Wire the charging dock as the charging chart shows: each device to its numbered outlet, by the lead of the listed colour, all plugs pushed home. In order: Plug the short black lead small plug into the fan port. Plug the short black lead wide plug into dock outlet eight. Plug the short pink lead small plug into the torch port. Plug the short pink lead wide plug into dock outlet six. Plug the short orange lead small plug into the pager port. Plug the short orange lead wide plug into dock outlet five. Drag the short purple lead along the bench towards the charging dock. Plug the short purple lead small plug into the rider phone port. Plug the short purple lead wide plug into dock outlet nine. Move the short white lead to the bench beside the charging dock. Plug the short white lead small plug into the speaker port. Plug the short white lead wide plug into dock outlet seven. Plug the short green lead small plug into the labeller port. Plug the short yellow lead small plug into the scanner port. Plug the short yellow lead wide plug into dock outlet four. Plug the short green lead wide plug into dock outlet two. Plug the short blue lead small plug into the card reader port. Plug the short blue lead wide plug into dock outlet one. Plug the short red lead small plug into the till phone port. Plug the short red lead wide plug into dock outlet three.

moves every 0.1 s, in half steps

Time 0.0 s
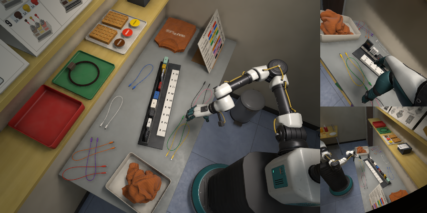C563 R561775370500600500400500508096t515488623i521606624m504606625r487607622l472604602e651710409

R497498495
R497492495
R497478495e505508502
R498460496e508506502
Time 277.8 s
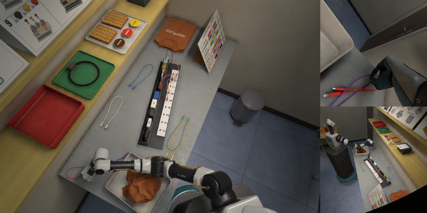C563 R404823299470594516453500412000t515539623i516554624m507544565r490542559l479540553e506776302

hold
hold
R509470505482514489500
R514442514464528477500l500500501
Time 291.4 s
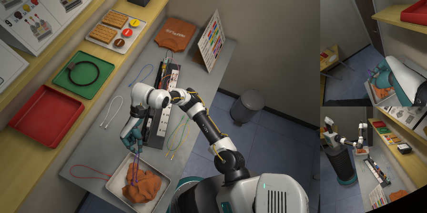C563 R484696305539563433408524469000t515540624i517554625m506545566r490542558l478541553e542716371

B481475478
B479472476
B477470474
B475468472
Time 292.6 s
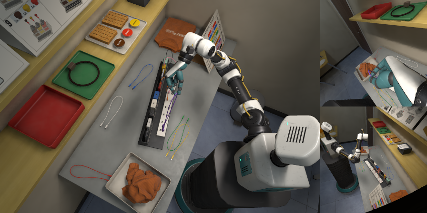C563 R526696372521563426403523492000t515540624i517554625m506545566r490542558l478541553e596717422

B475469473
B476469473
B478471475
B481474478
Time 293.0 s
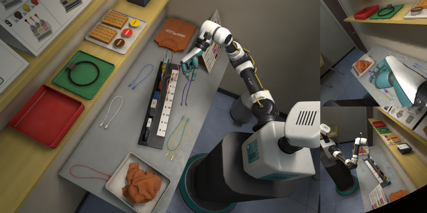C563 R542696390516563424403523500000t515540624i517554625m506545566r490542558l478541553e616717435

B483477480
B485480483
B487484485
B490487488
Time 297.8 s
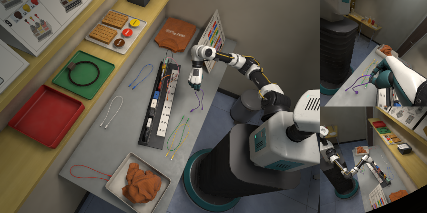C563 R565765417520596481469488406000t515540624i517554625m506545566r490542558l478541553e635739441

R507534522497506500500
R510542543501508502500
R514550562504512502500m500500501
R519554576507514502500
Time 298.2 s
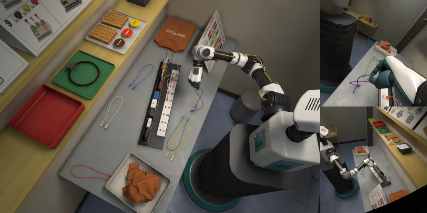C563 R567775427518596480463488408000t515540624i517554625m506545566r490542558l478541553e640737442

R522556579508514504500
R520562577509514506500
R521568574509516508500
R520574570511516512500
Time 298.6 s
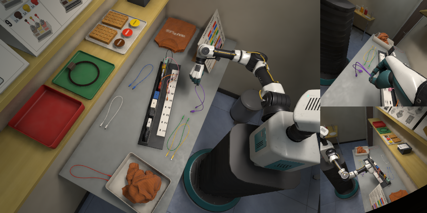C563 R571788443512598484454491412000t515540624i517554625m506545566r490542558l478541553e645733443

R520576567512514513500t500507498i501493498m500500499
R518578564515514516500t500508497i501492497m500500498r500500499
R518578561514516519500t500510497i501491497l500501499
R518580561517516520500t501511496i502490496m500500498r500501498
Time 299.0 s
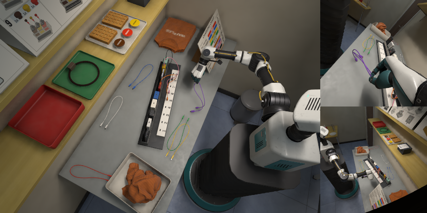C563 R574804456499600492446493416000t515540624i516554625m506545565r490542558l478541552e648733443

R520580560520516520500t501512496i502488496m500500498l500501499
R519582558524516522500t501513495
R518582557525518524500l500500499
R517580552525518524500i502488495r500500499
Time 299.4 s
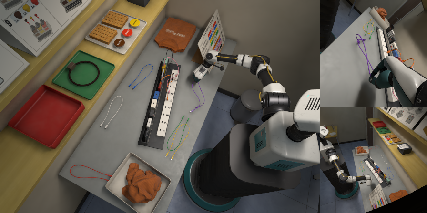C563 R577821469484598508437496422000t515540624i517552625m506545563r490543556l478542551e652737441

R516572548527518522500
R513558538526516518500
R510544527520512513500
R505524514512508509500
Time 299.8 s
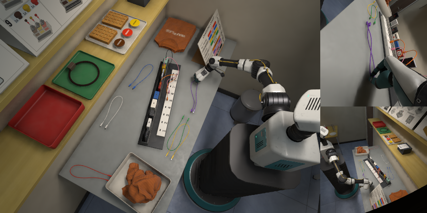C563 R579833477475594524430500429000t516540624i517552625m506545563r490543556l478542551e654743438

R500506503505502504500t500509497i501492497
Rt500506498i501496498
Rm500500501r500500501l501500501
Rm500500502r500499502l501499502
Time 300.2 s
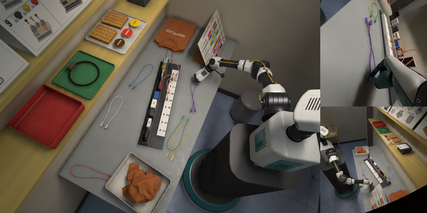C563 R579833478474593525430500429000t516540624i517554625m506545564r490543556l478541551e655744437

hold
Rm500500502
Rr500500501
hold
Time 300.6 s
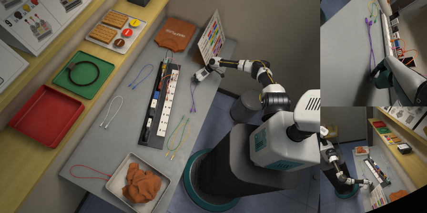C563 R579833478474593525430500429000t516540624i517554625m506545566r490542558l478541553e655744437

R499494498
R497494500
hold
hold
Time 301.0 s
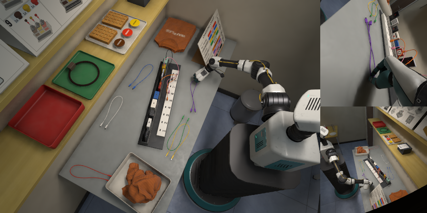C563 R579833478474593525430500429000t516540624i517554625m506545566r490542559l478541553e654744437

hold
hold
hold
hold
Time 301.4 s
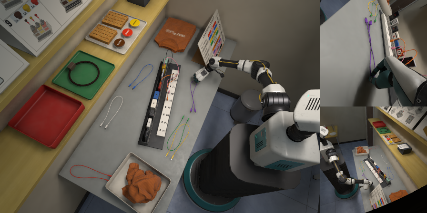C563 R579833478474593525430500429000t516540624i517554625m506545566r490542559l478541553e654745437

hold
hold
hold
Rt500505499i500495499m500499501l500500501
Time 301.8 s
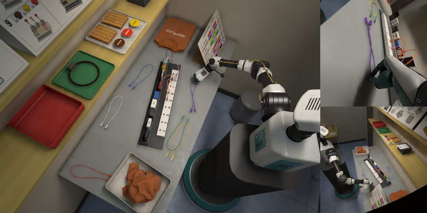C563 R579833478474593525430500429000t516540624i517554625m506545566r490542559l478541553e654745437

Rt500499500i500501500m500500502r500500502
R499496496t500491500i499509500m500499506l500499503
Rt500487500i499512500r500497504
Rt500488500i499512500m500501504r500498504l501498504
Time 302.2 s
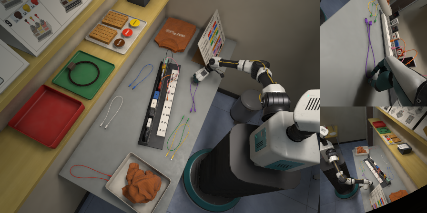C563 R579833478474593525430500429007t515531624i516562625m506544572r490540562l478539556e654744437

Rt500493500i499507500m500500502r500498504
Rt500498500i500502500m500500502r500500502
Rr500500502l500500502
hold
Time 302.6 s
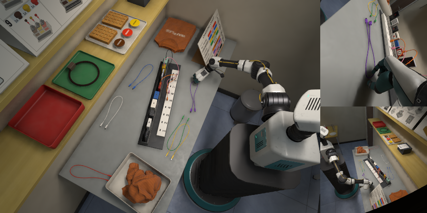C563 R579833478474593525430500429013t515527624i516566625m506544574r490540565l479538559e654744437

Rl500501501
hold
hold
hold
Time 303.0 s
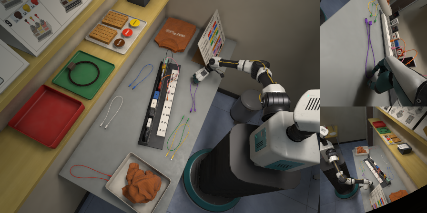C563 R579833478474593525430500429013t515527624i516566625m506544574r490540566l478539559e654744437

hold
hold
hold
hold
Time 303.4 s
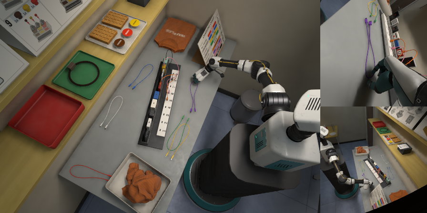C563 R579833478474593525430500429013t515527624i516566625m506544574r490540566l478539559e654744437

hold
hold
R498460494486508491500t500502500i500498500
R493428488471516482500t500504499r500501500
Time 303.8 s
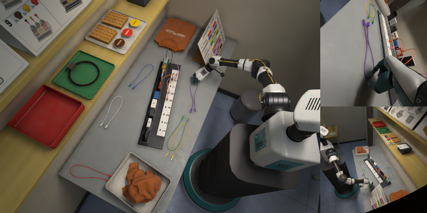C563 R579829477478595521427499431012t515528624i516566625m506544574r490540566l478539559e654743438

R489416468458524477500t499502500i499499500
R489434446449530476500t500504499i500497499
R488456427446534475500t500498500i500501500
R486472415445536476500t500503499i500497499
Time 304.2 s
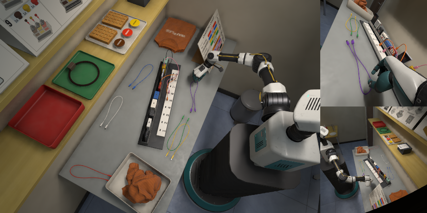C563 R577818465496599490414491449009t515530624i516564625m506544574r490541566l478539559e653734442

R486490408446536478500t501507498i501493498m500500497r500500497l501500498
R486500405444536479500t501511497i501489497
R488508407446536481500m500500497r500500497l501500497
R489512408447538480500t499493502i498508502m500500503r500500503l500500502
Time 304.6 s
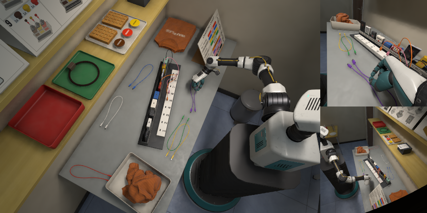C563 R574818446502589454403490476000t516540621i517554622m506544571r490540563l479539557e654738440

R489516416450536480500i498510503m500500502r500500502l500500502
R492520426457532482500m500500502
R493518440465528486500t500496501m500500501r500500501l500500501
R495516454474522489500
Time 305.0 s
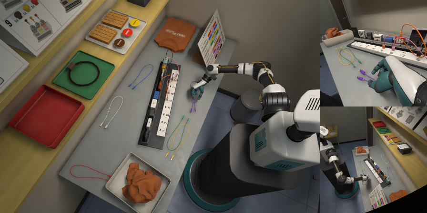C563 R573822431499572430400498499010t515530624i515564625m507544574r490540566l479539559e657745436

R496508475485512494500
R499502488
hold
hold
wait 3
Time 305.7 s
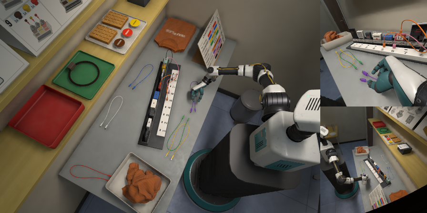C563 R572823429498569427400500503010t515529624i515564625m507544574r490540566l479539560e658748435

R500498500
hold
hold
hold
R498512477
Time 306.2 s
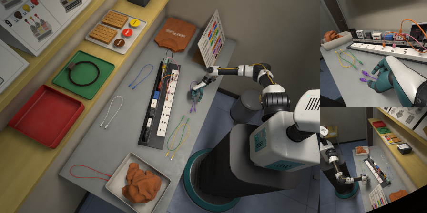C563 R573823429498569427400500503010t515529624i515564625m507544574r490540566l479539560e658748435

R496526455503502500500
R497536442
R496538448503502500500
R497538462
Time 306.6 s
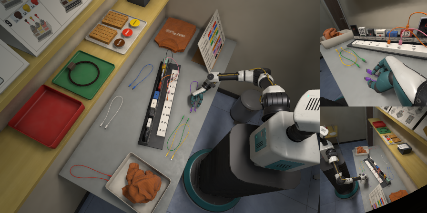C563 R572830420497570428400500504010t515529624i515564625m507544574r490540566l479539560e660755430

R497532480
R498520491
hold
hold
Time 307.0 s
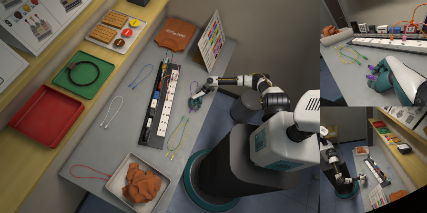C563 R572835418497570428400500504011t516529624i515564625m507544574r490540566l479539560e660760427

hold
hold
R500498497502500499500t499505500i500496500
R500498497504500499500
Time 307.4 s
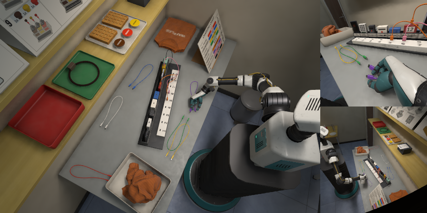C563 R572835418497570429400500504008t516531624i515563625m507544574r490540566l479539560e660760427

Ri500495500
Rt499505500i500495500
Ri501495500
Rt499504500i501495500
